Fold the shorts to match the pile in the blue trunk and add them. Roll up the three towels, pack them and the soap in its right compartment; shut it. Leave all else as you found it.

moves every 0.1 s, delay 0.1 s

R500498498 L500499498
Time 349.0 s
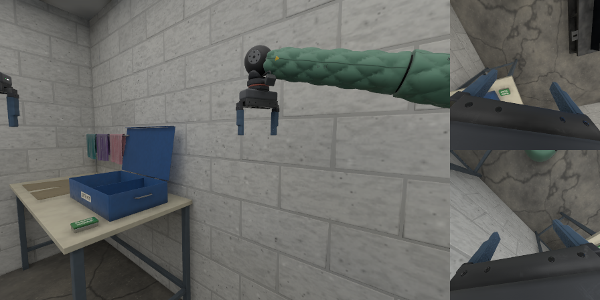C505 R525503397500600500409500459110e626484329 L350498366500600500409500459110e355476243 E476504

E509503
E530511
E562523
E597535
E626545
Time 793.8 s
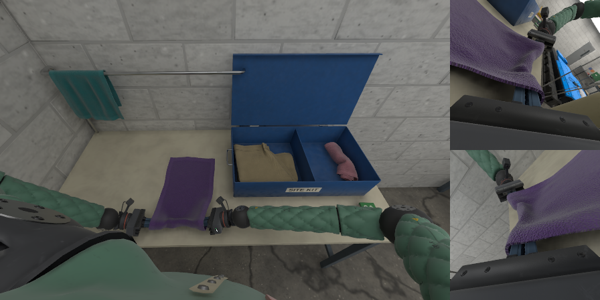C550 R465708322404529498512543589003e627636293 L433709322595530502515457411003e324581305 E520549

hold
hold
hold
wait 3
R501500501500500500510 L500500501500500500510
R501500502500500500513 L500500502500500500513
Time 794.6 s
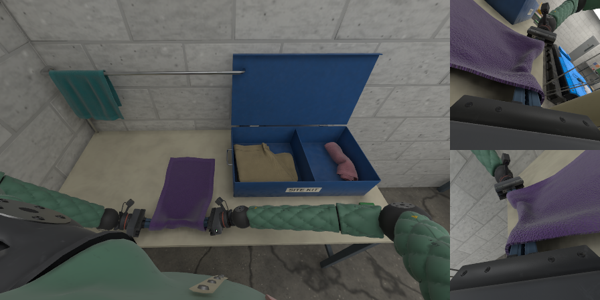C550 R465709322405531498511540591003e626635294 L433709322595531502515460410003e324581305 E520549

R501500503 L500500503
R502500502 L499499502
R509498501 L493498501
R516496500 L485496499
R520495500 L481495498
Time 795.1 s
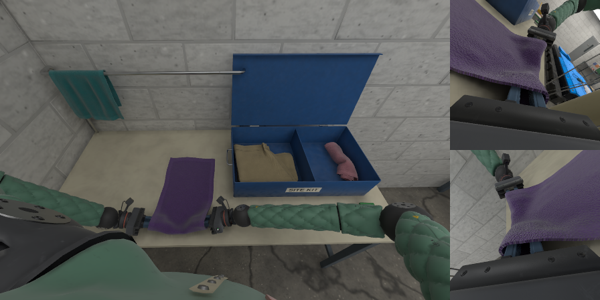C550 R468709324405531498511541591016e627634294 L431709323595530502515459410016e324581305 E520549

R520495499e512492498 L481495498
R520495499e512491498 L481495498
R521495500e512492497 L481495498
R521495499e512493495 L480495498
R520495499e512493496 L481495499
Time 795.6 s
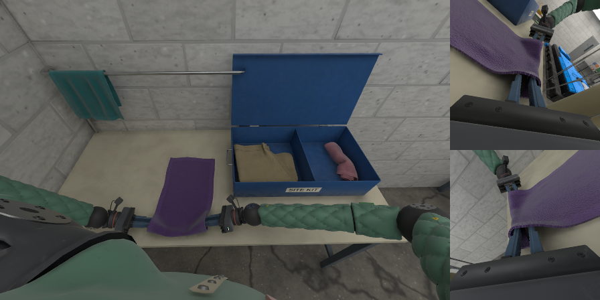C550 R478707324405531498511540591016e635630291 L421707323595531502515460410016e322575304 E520549

R520495499 L481494498
R518495499 L482495498
R512496500 L488496498
L496498499
R501499499
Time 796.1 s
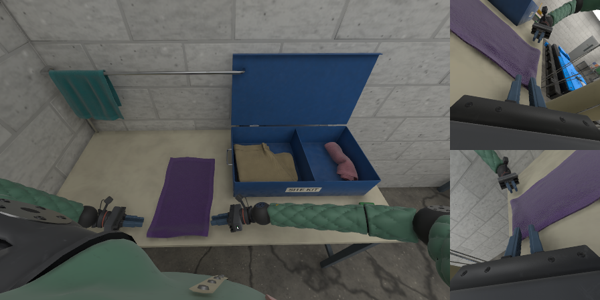C550 R486705325405531498511540591016e641627288 L413705323595531502515460410016e321570302 E520549

hold
hold
hold
R500489496494502500500 L501489497494498500500
R500481495485505500500 L501480495485495501500
R501480494474509498500 L501481493473491502500
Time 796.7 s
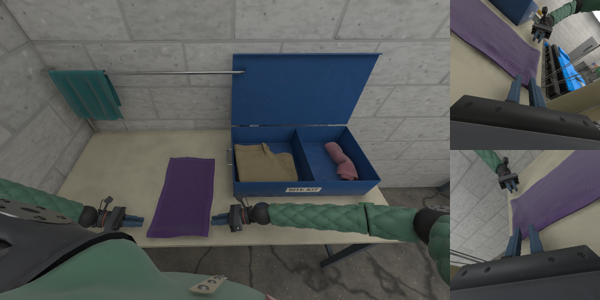C550 R486704324405531498512543589016e642626288 L413704322595530502516457411016e321569302 E520549

R501487493464512496500 L501487492464487502500
R500491492458514495500 L500492492459485503500
R500494493456516495500 L500493493456484503500
R501496493455517495500 L500495494455483502500
R501497493454518497500e491481520 L502496493454482501500
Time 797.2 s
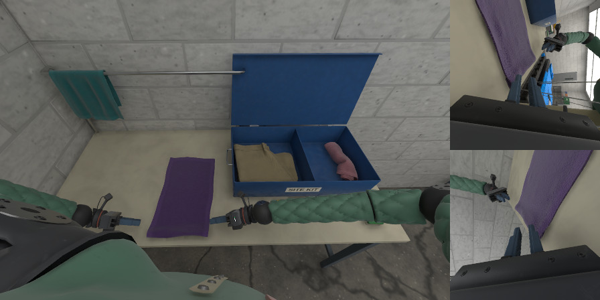C550 R486698321407535498531585543016e642613298 L413698320593536502534416458016e319561300 E520549

R499497493454518498500e491485517 L502497493454481500500
R498498493454518499500e490489515 L503498494454481499500
R497498494455518499500 L504498494454481499500
R496498494454519499500 L505498494453481499500
R495498495454518499500 L505497494454481499500
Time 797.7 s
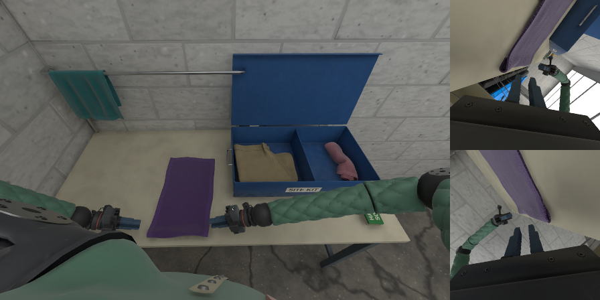C550 R485697318407537498534583456016e640607304 L414698317593538502533417544016e319560299 E520549

R495498494454518499500 L506498495454481499500
R495498495455518499500 L506498496454482499500
R494498495455518499500e484488518 L506499496454482499500
R494498497454518499500e480484522 L506498496454481499500
R494499498454518498500e479483523 L507498497454481499500
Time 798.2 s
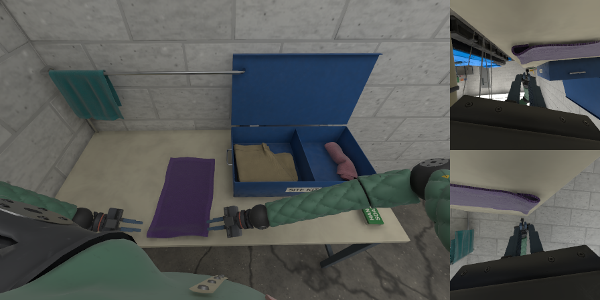C550 R482697316407537498511521403016e635603310 L416697315593538502507479598016e319560299 E520549

R494499497454519499500e477483523 L507499498454481499500
R493498498454519499500e475482524 L507499499453481499500
R493499498454518499500e480488518 L507498499454481499500
R493499499455518499500e486495511 L508499499455482499500
R493499498456518499500e487497509 L509498499455482499500
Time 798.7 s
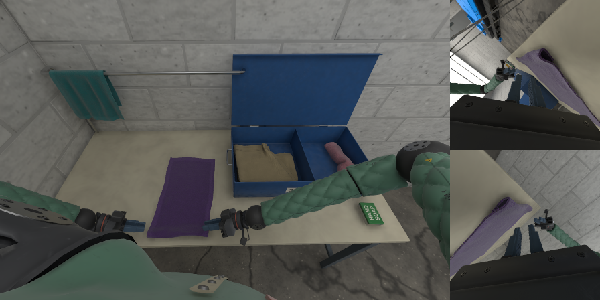C550 R479697316407537498479442421016e627597318 L420697314593538502475557578016e319561300 E520549

R493498498455518499500e487497509 L509498499454481499500
R493499498455518499500e486498509 L508499499454481499500
R492499499454518499506e488500507 L508499499454481499506
R491499499454518499500e488501506 L508499499454481499500
R492499498455518498527e486499508 L508499499455482499527
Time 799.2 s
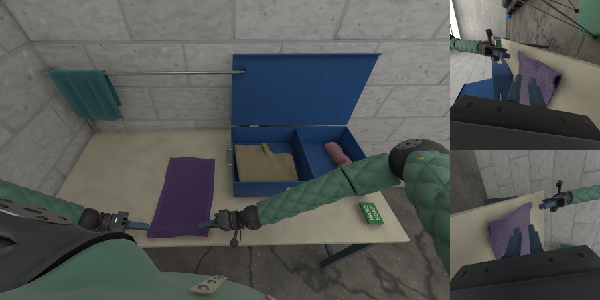C550 R475697316407537498463407496016e624598320 L424697315593538502462593502016e319563300 E520549

R493500498455519498500e489500506 L508500499455481499500
R493501498456519498517e489501506 L508501498456482500517
R493503498456519498500e488503505 L509503498456482500500
R492504498457518498500e488504505 L509505498457482500500
R492509499463516499500e484505506 L509509499463484500500
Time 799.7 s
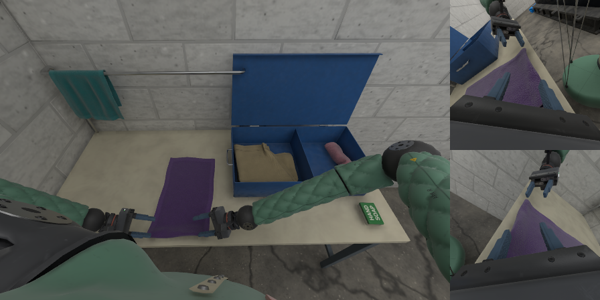C550 R471698316408539498473439574060e621600321 L428699315592539502476561425060e320566301 E520549

R492513498469513499500e478502511 L508513499470487500500
R494512498480508500500e478499512 L506512500480491500500e505515508
R497508499490504500500e484498509 L504508499490495500500
R498506498495503500500e487498507 L503505500494497500500
R499505498496503500500e488499506 L503506497495498500500
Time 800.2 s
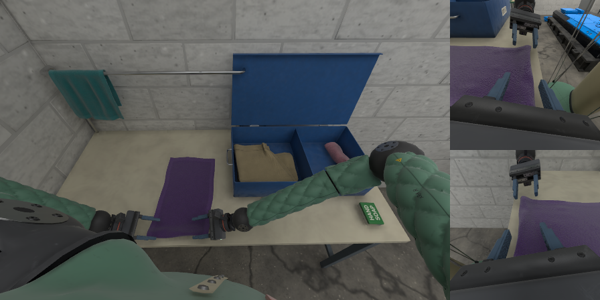C550 R467704316408539497489480597060e615602323 L431704315592539502494520402060e322571303 E520549

R499505498496502500500e488499506 L503506497496498500500e506508510
R499506499495502499500 L503506498496498500500e508507515
R499505499496501499500 L502504501496499500500e508505515
R499502498498501500500 Le505503510
L500500499
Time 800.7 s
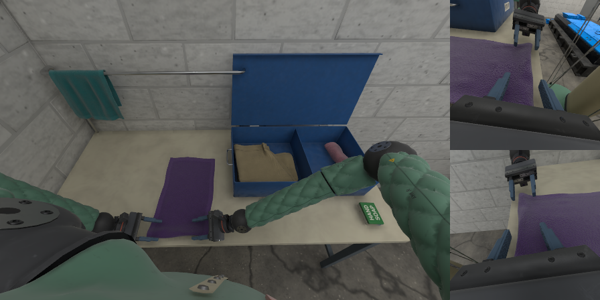C550 R466707316408539498493488599060e612603324 L432707315592539502497512401060e324574308 E520549

hold
hold
hold
hold
R500499498
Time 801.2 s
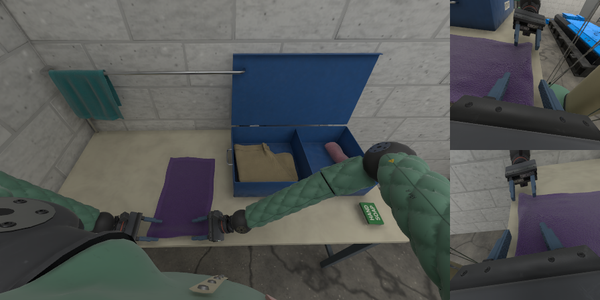C550 R466707316408539498493489599060e612604324 L432708315592539502497511401060e324574308 E520549

hold
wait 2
R500502498499500500500 L501502498499499500500
R499506498497501500500 L501506498497498500500e506507509
R498508499496502500500 L502508499496498500500e508508513
R499508499496502500500 L503507500497498500500e508508513
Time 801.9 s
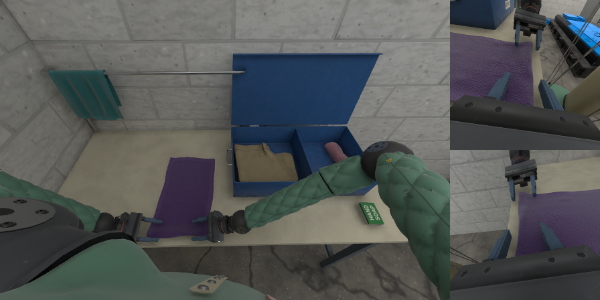C550 R466709315408539498493491599060e610604324 L432709314592539502498509400060e325575309 E520549

R499508498497502500500 L503508499497498500500e508508513
R499506498497501500500 L502507499497499500500e508506513
R500504498 L502504499e506505509
L501501498499500500500
R500500499
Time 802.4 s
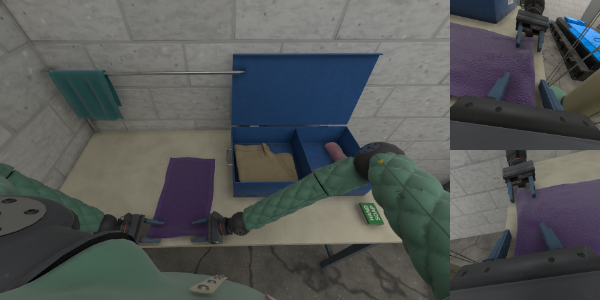C550 R465713315408539497496497600060e607605325 L433713315592539502501504400060e328578314 E520549

R500500499500501499497 L501500499499500501497
hold
hold
R501500499499500500497 L500500498500500500497
hold
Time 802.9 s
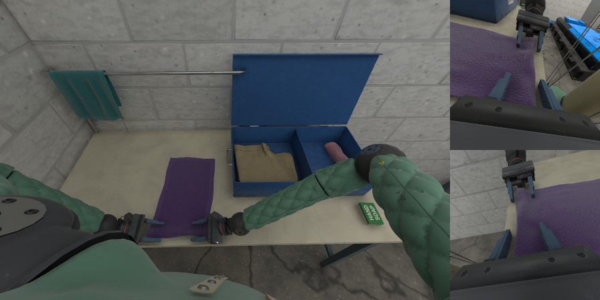C550 R465713316408539498497496600057e608606324 L433713315592539502501504400057e328578315 E520549

R501500498500500500497 L501500498499500501497
R501500498500500499500 L501500498499500501500
R501500498500500499497 L501500498499500501497
hold
R500500498499500500497 L501500498500500500497
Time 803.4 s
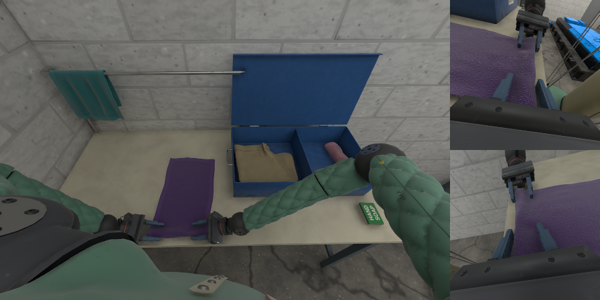C550 R465713316408539498497496600048e608606324 L433713315592539502501504400049e328578314 E520549

hold
R501500497500500499497 L501500498499500501497
L501500498499500501500
R501500497499499499497 L501500498499500501497
hold
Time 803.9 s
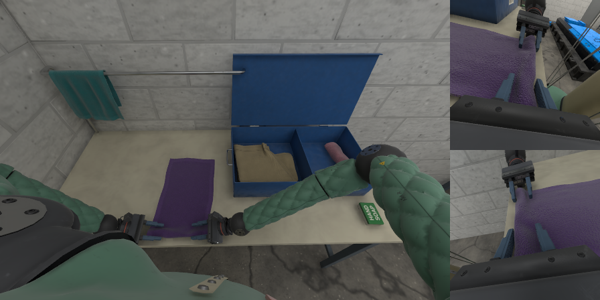C550 R465713315408539499497496600043e608607324 L433713315592539502501504400043e328578314 E520549

R500500499500500500497 L500500498500500501497
hold
R501500498500500499497 L501500498500500500497
hold
R500500498499500499497 L500500499499501501497
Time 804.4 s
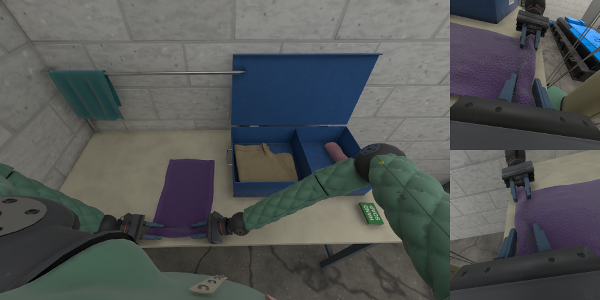C550 R465713316408539498496496600034e608606324 L433713315592539503501504400035e328578314 E520549

hold
R500500498500500500497 L501500498500500501497
hold
R501500498500500500497 L501500498500500500497
hold
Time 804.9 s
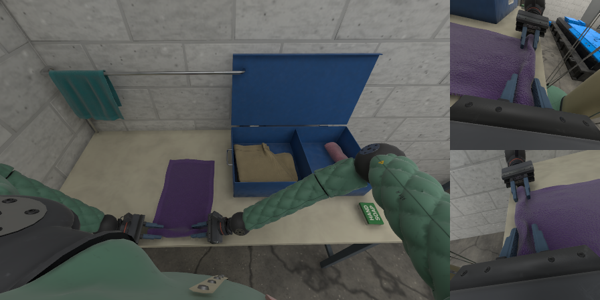C550 R465713316408538498497496600029e607606324 L433713315592539502501504400031e328578314 E520549

R501500498500500499497 L500500499499500501497
hold
R501501498500500499497 L500501499500500501497
hold
R501500498500499500497 L500501499500500500497
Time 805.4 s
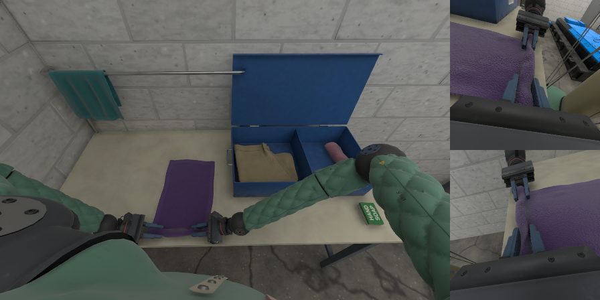C550 R465713316408539498497496600021e608606324 L433713315592539502501503400028e328578314 E520549

hold
R500501498500500499497 L500501499500500501497
hold
R501500498499500499497
hold
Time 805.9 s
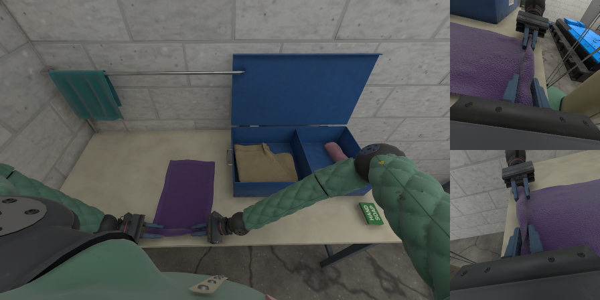C550 R465713316408538498497496600017e608606324 L433713315592538502501503400027e328578314 E520549

R501501498500500499497
hold
R501501498500500500497
hold
hold
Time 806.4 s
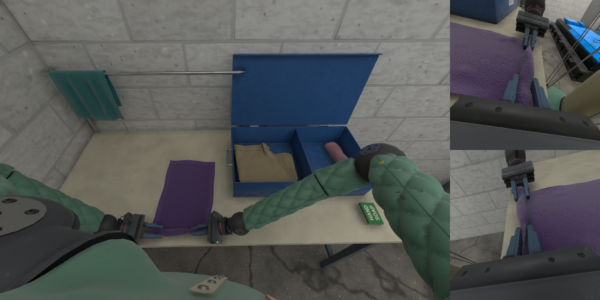C550 R465713316408538498497497600012e607606325 L433713315592538502501503400027e328578315 E520549

R501501497500500499497
hold
hold
R501501498
hold
R501501498500500499497 L500501498500500501494
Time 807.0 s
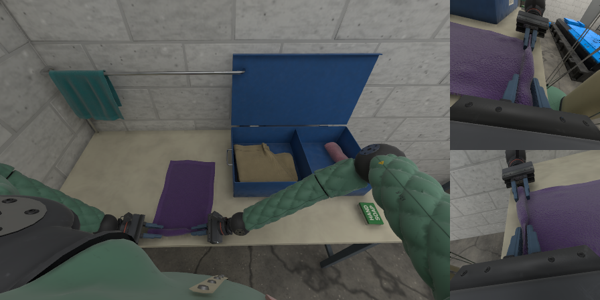C550 R465713316408538498497496600011e607606324 L433713315592538502501503400027e328578314 E520549

R501500498500500499497 L500500498
R501500498499500499497 L500500499500500501494
R501500498 L500500499
R501499498500499499500 L500498499500500501494
hold
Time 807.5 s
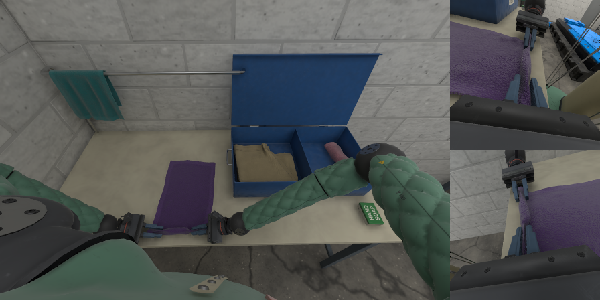C550 R465713316408538498497497600008e608606324 L433713315592538502501503400021e328578314 E520549

R501498498500500499497
L501498498501500500494
hold
hold
L500499499
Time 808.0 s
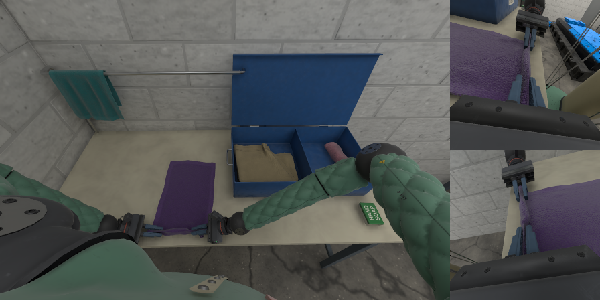C550 R465712315408539498496497600007e608606324 L433713314592539502501504400015e328578314 E520549

L500499499500500501494
L500499499500500501504
L500499499500500500504
hold
hold
R501488500505498505500 L500488501505502496500
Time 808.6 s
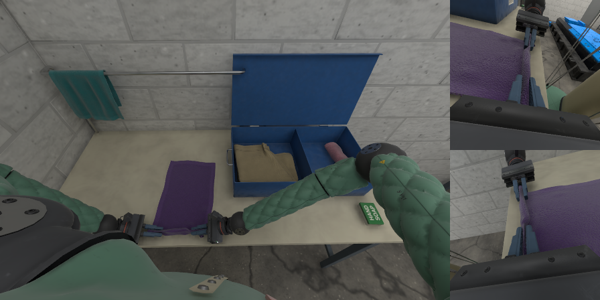C550 R465712315408539498496497600007e608606324 L433713315592539502501503400014e328578314 E520549

R501477502510496510500 L500477503510504491500
R500474504513496512500e496489507 L501474505513504489504
R499479505515496512500e495494505 L502479506515504489500
R499483507516496511500e496498503 L501483506517504490504
R500485508517496510500e498499501 L501485507518504491500
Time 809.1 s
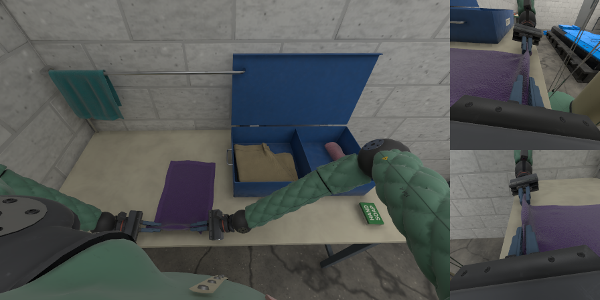C550 R465704317403526498493479598007e609603325 L433704317597526503497520402011e327576312 E520549

R500487507518496508500e499502499 L501487507518504493500
R500488506519497507500e502505497 L501488506519504494500
R500490506519497506500e509514490 L501490505519503495500
R501491506519498506500e511517487 L501491506519502495500
R502491506520498505500e508512490 L501491506520502496500
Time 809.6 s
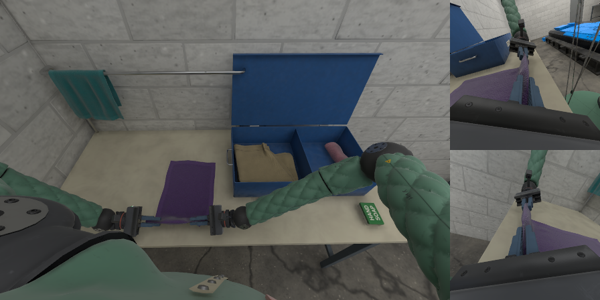C550 R464698321401513498491449586006e612605322 L434698321599513502495551414011e327576312 E520549

R502491505520498505500e503507495 L500492506520502496500
R501492505521498505500e501507496 L500492506521502496500
R501493505521499505500e501507496 L500493505521501497500
R501493506520500504500e501507495 L501493504520501497500
R501494505520500503500e502507495 L501494504520501497500
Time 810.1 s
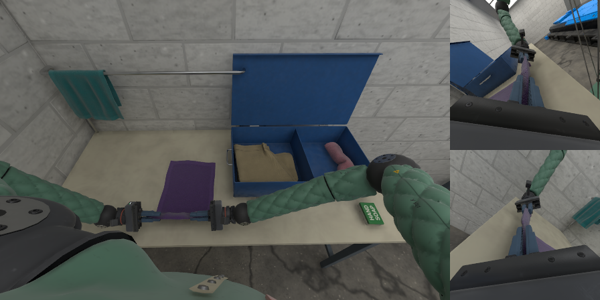C550 R464694325400505497495421562006e616611318 L434694325600505502497579439011e327577312 E520549

R502494504521499503500e502507495 L501493505521501498500
R502494504521499503500e501507496 L500494504521500499500
R502494504521500502500 L500494504520500499500
R501494503521500502500 L501495503520500499500
R501494502520500501500 L501495503520500500500
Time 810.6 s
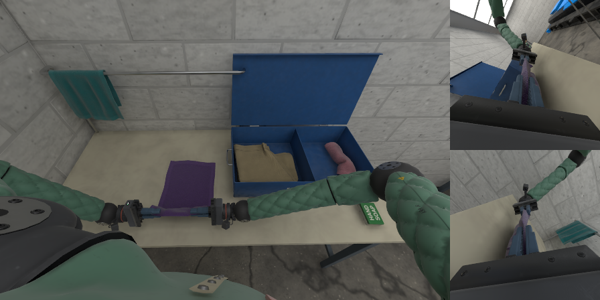C550 R465692328400501498499404529006e619615314 L434692327600501502500596471011e327577312 E520549

R501494503520500501500 L500495503521500500500
R501495503521500501500 L500494503521500500500
R501495502521500501500 L500494503521500501500
R502495502521500501500 L500495502520500501500
R502495502521500500500 L500495502520500501500
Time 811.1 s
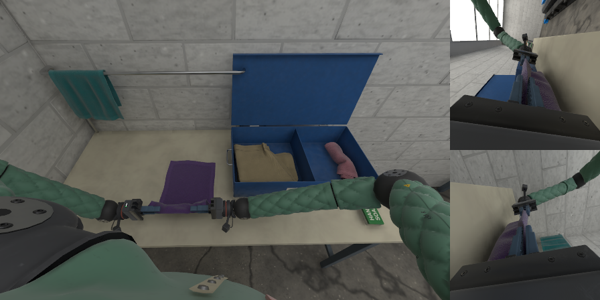C550 R465689330400500498500400493006e622618310 L434690330600500502500600507012e326576311 E520549

R501495503521500500500 L501495502521500500500
R501494502521500500500 L500495502521500500500
R501495502521500501500 L500495503521500501500
R501495502521500501500 L500494503521500501500
R501495502521500501500 L501495502520500501500e502499504
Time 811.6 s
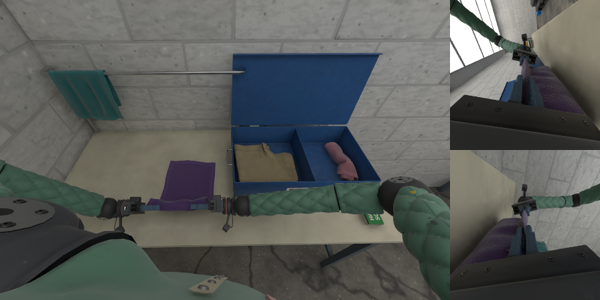C550 R465688332400500498501410457006e624622306 L434688331600500502499590543012e325575310 E520549

R502495502521500500500 L501495501521500500500
R502496502521500500500 L501495502521500500500
R501496502521500501500 L500496501520500501500
R501496501521500501500 L500496501520500501500
R501496501521500500500 L501496501521500501500
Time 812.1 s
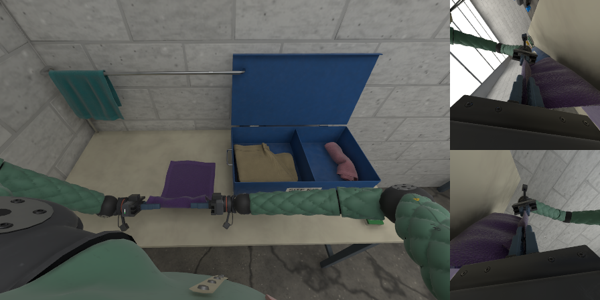C550 R465686334400500498502431427006e626625302 L434686333600500503498569573011e325574310 E520549

R501497500521500500500 L501497500521500500500
R501496501521500501500 L500497500520500500500
R502497500521500501500 L500497501520500500500
R501497500521500501500 L501497501520500501500
R501498499521500500500e498505497 L501497499521500501500
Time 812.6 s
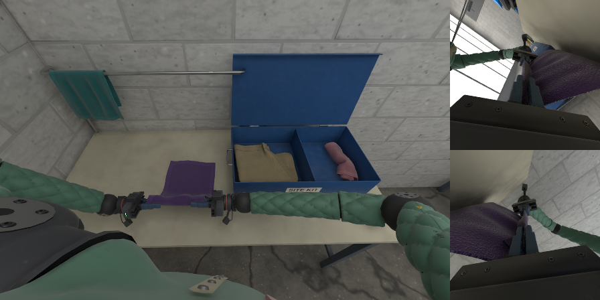C550 R465685335400500498502463407006e627629298 L434685334600500502498538593011e325574309 E520549

R501498499521500500500 L500497499521500501500
R501497499521500501500 L500498499521500501500
R501499499521500501500 L500499499521500500500
R501499499521500500500 L500499498520500500500
R501499499521500500500 L500499498521500501500
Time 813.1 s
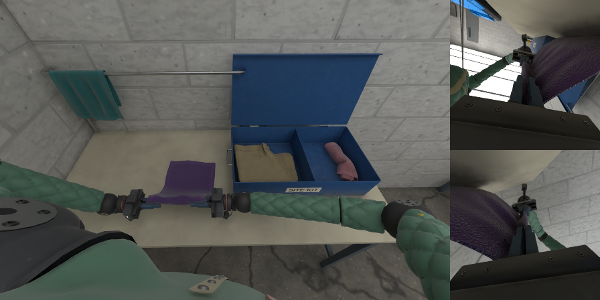C550 R465685335400500497503498400006e628633294 L435685334600500502498501600011e324574309 E520549

R501499498521500501500 L500499498521500501500
R501499498521500501500 L500499498520500500500
R501499497521501501500 L500499498520500500504
R501499497520501501500 L500499498520500501500
R501500497521500500500 L500499498521500501504
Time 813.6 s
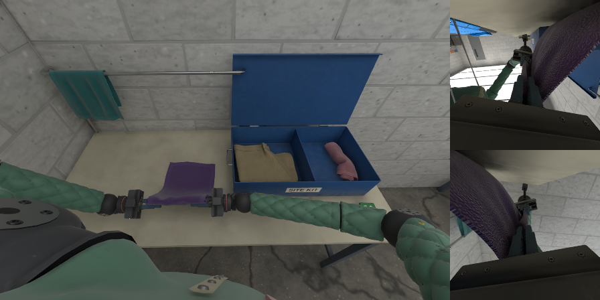C550 R465685335400500498502535406006e628638289 L434685334600500502498465594007e324574308 E520549

R501499498521500500500 L500499497521500501500
R501499497521500500500 L500499497521500500500
R502500497521500501500 L500499497521500500500
R502499498521500501500 L500499497521500501500
R501500497521500501500 L500500497521500501500
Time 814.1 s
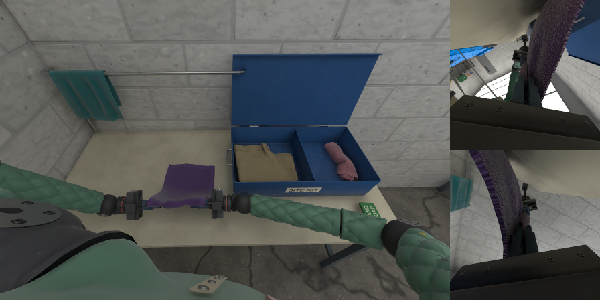C550 R465685334400500498502567426006e628643284 L434685333600500502498433574006e324575308 E520549

R501499497521500500500 L500500497521500501500
R501501497521500500500 L500500497521500500500e503502506
R501501497521500501500 L500500497521500500500
R502501497521500501500 L501501498521500501500
R502502497521501500500 L500503496521500501500
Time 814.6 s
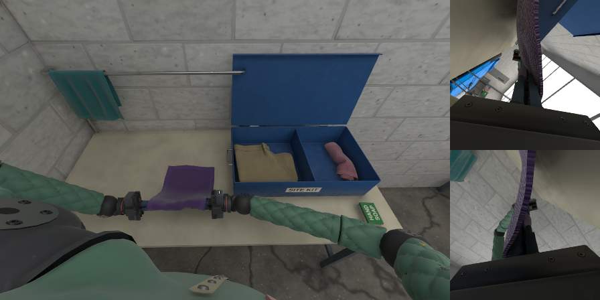C550 R465686333400500497501589455006e627648279 L435686333600500502499411545006e325575309 E520549

R501504497521501499500 L500504496521500501500
R501506496520500499500e495507496 L500506496520500502500
R501507496520500499500e495506496 L500507496520500503500
R501509496520499498500e495507495 L500509496520501503500
R501510496521499498500e494507494 L500510496520501503500
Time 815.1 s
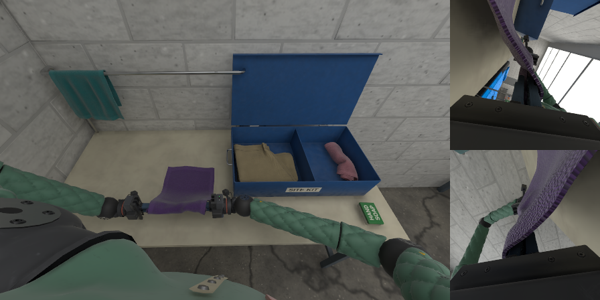C550 R465689332400502498502599490006e626652274 L435689332600502502502401510006e325576309 E520549

R501511495520499498500 L500511496520501503500
R501510495520499498500 L500510495520501504500
R501511495520499497500 L500511494520501504504
R501511495520499497500 L500511494520501504500
R501511494520499497500 L501510495520502504500
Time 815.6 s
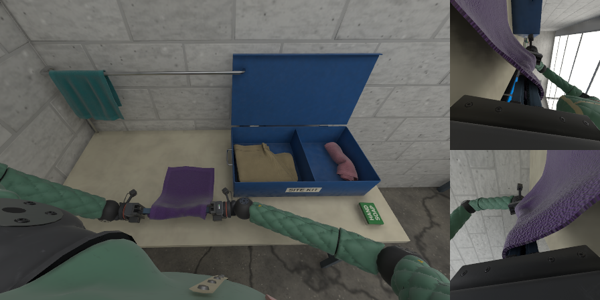C550 R465695330400507497506596526006e624655270 L434695330600507502508404475006e326579309 E520549

R501510494520498496500 L501509494520502505500
R501509493520498495500 L501510493520502506500
R501509493520497495500 L500510493520503506500
R501510492519497495500 L500509492519503507500
R501510492519496494500 L500509491518503507500
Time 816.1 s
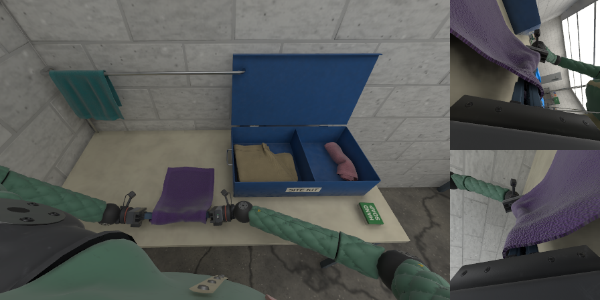C550 R465701328401515498511581558006e624656268 L435701327599515502514419442006e326581308 E520549

R501509491519496493500 L500509491518504508500
R501509491519496492500 L500510491518505509500
R501510490518495492500 L500510491518505509500
R502509491516495493500 L500509491516505508500
R501505493511497495500 L500506493510503506500
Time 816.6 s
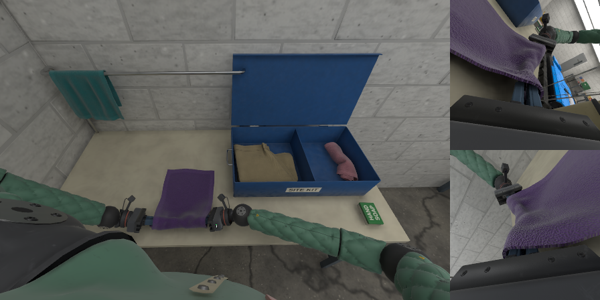C550 R466707324404528498515556582006e626652273 L434707323596528502518444419006e325580307 E520549

R501501497
hold
L500498499501500500500
hold
hold
hold
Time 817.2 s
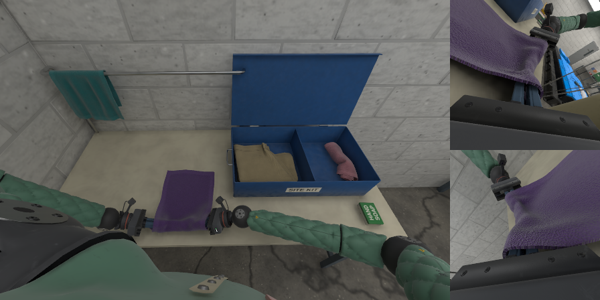C550 R466709322405532498515548587006e627650276 L434709322595533502518453414006e324580307 E520549

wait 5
R501498499501499500490 L500500501500500500510
L500501503500500500518
R501499500500500500500 L499501504
R501499499 L498501503
L493499501
L487496499
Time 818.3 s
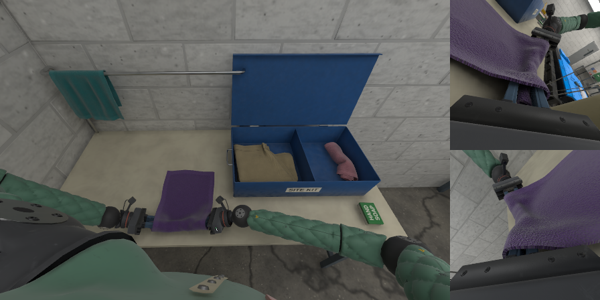C550 R466709323405532498514548587006e627650275 L434710324595533502518453414024e325580307 E520549

L483494498
L483495498
R500498499501500500500 L483495499
L483495499
L483495499
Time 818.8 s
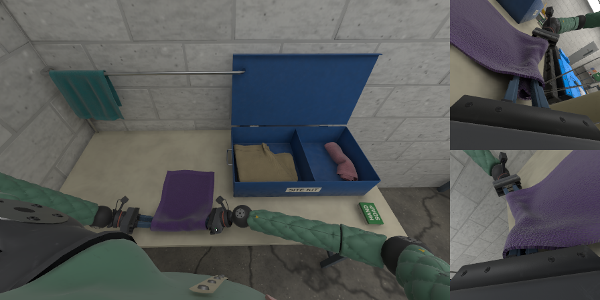C550 R466709323405532498514548587005e627650276 L426708324595533502518453414024e323576305 E520549

R501499499 L483495498
R502499499 L483495498
R503499499 L486494497
R504499499 L501490494500500504500
R504498499 L517487490500500508500
